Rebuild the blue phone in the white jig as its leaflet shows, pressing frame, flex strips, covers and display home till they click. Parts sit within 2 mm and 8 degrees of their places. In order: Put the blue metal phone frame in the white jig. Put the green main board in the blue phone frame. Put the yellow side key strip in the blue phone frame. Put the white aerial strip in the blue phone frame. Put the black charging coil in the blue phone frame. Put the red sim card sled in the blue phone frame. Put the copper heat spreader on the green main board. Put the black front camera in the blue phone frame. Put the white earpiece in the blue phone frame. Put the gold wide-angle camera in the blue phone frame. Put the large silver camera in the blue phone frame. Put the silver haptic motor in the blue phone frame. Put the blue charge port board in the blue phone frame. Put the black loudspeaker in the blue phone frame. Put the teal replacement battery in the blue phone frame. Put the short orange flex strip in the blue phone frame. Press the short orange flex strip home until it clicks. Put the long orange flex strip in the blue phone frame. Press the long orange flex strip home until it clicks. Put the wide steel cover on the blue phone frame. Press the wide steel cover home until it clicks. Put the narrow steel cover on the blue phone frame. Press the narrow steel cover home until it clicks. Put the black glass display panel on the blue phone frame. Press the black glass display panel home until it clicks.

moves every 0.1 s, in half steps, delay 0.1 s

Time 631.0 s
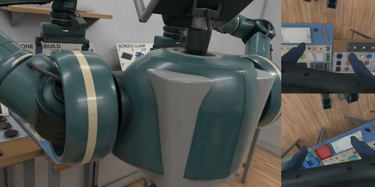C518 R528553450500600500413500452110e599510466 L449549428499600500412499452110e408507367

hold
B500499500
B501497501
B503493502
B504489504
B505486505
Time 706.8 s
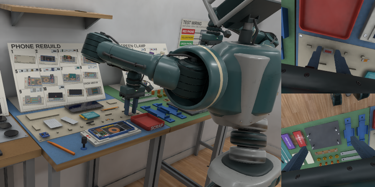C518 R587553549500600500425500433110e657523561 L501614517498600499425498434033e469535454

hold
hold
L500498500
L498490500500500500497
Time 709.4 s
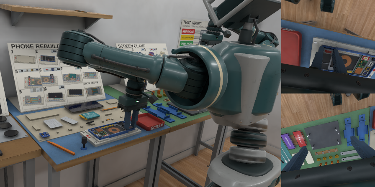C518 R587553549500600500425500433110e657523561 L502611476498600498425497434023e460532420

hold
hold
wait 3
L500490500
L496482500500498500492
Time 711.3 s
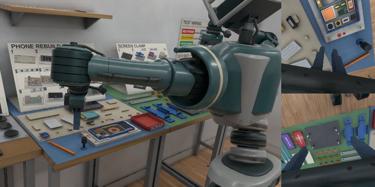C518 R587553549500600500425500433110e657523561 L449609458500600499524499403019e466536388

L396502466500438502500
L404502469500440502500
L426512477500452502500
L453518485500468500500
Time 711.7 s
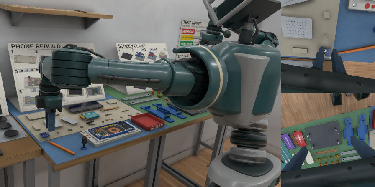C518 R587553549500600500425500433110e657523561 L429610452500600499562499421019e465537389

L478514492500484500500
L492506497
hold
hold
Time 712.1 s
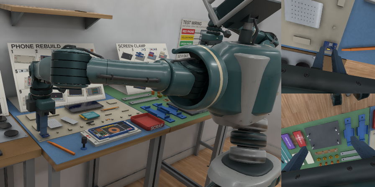C518 R587553549500600500425500433110e657523561 L426612451501600499567499426019e465538389

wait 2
L502498502
hold
L502500502
hold
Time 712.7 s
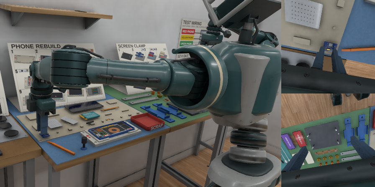C518 R587553549500600500425500433110e657523561 L427612451501600499567499426019e465537389

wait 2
L500510498500498500500
L500516498
L498514498498498500500
hold
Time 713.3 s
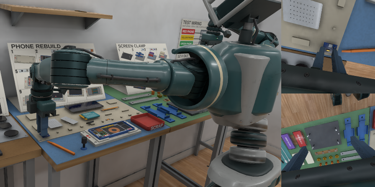C518 R587553549500600500425500433110e657523561 L427614451501600499568499426019e465538390

L500500500
hold
L500500500500500500489
hold
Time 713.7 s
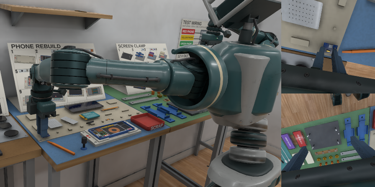C518 R587553549500600500425500433110e657523561 L427614451501600498568498427017e465538390

hold
hold
hold
L500490500
L502482500
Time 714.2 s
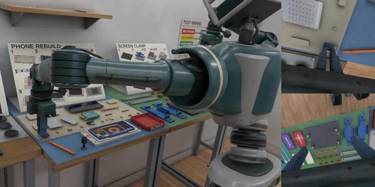C518 R587553549500600500425500433110e657523561 L427613451501600498568498427009e465538390

L516476507e505486492
L535476515
L562484527
L582496534
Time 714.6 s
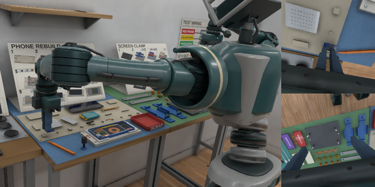C518 R587553549500600500425500433110e657523561 L434609454500600498568499427009e465536389

L593500539
L595500541
L597500541
L597500541e490490529
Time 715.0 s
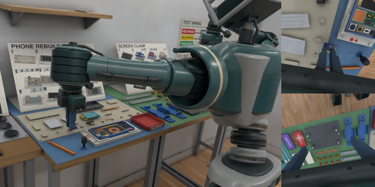C518 R587553549500600500425500433110e657523561 L454609462500600498568499427009e464536391

L597500539e489484537
L595500539e489484545
L595500539e488488553
L595498541500502498500e488488561
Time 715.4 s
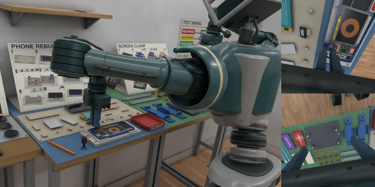C518 R587553549500600500425500433110e657523561 L474609471499600498568499427009e462533401

L595500539e491486574
L592502537
L574506529
L553510522
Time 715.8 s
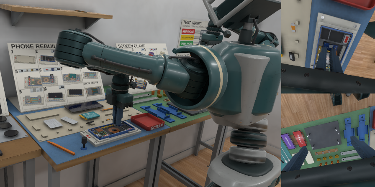C518 R587553550500600500425500433110e657523561 L492609478499600498567499426009e460530416

L527514512
L508516505
hold
hold
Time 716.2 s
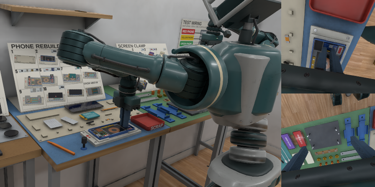C518 R587553549500600500426500433110e657523561 L495612480499600498567499426009e460532420

L500500500
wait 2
L500502500500498500500
L500504500500496500500
L500504500
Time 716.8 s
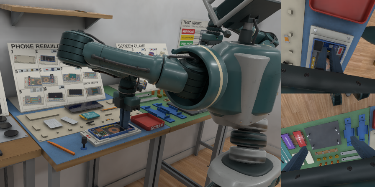C518 R587553549500600500425500433110e657523561 L495613480499600498568499427009e460532420

hold
hold
L500500500500500500504
hold
hold
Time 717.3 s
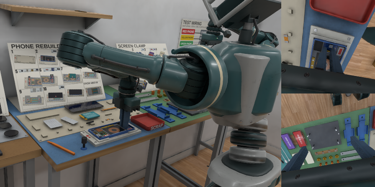C518 R587553549500600500425500433110e657523561 L495613480499600498569499427013e460532420

hold
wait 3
L500490500
L500482500500500500522
L492480501500502500500
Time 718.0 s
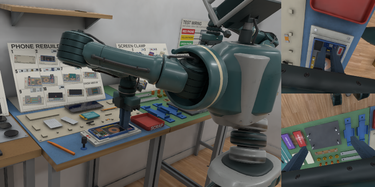C518 R587553549500600500425500433110e657523561 L496611480500600498569499427013e460531420

L480484505498508498500
L465490508493532491500
L451496510489558483500
L441500512490570477500e500504506
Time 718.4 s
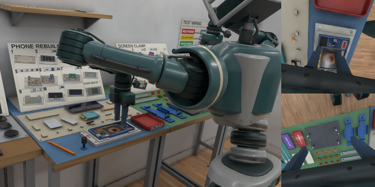C518 R587553549500600500425500433110e657523561 L489608481505600493551492414035e460531418

L435502513492574475500
L433500515494574475500
L431502513496572472500
L433502513498572470500
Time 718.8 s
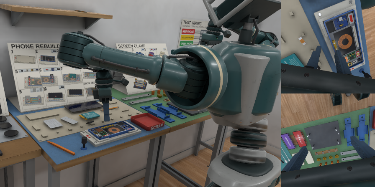C518 R587553549500600500425500433110e657523561 L475608484519597482498482402035e460534422

L435506511500572468500
L443510512502570466500
L453516509505566464500
L469520506504552470500
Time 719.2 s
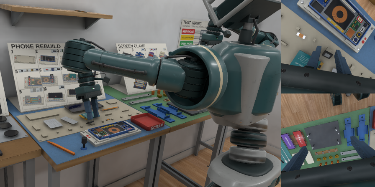C518 R587553550500600500425500433110e657523561 L463610486531590470448490415035e461540432

L484520503503536480500
L494514502503518490500
hold
hold
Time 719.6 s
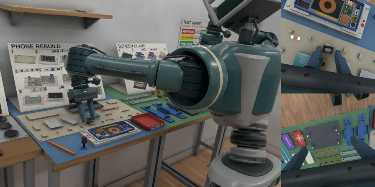C518 R587553549500600500425500433110e657523561 L461613487535587467434498425035e462543436

hold
L504504498
L506508496498502500500
L504508496
hold
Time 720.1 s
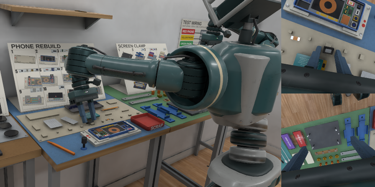C518 R587553549500600500425500433110e657523561 L462614486535587466433497425035e462544436

hold
hold
L500500500500500500488
hold
hold
